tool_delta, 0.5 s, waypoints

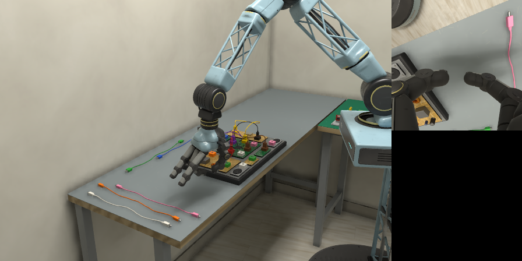R 29 644 1263, -2 100 4, -85 0 -52, 23, tips 0 -24 158, 30 126 156, 0 22 160, -30 125 157. Base. Camera 739, -1 36 93, 100 3 0

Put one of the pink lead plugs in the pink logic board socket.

R583609560499505457501t500499500i500499501m500500500r500500500 B500500500
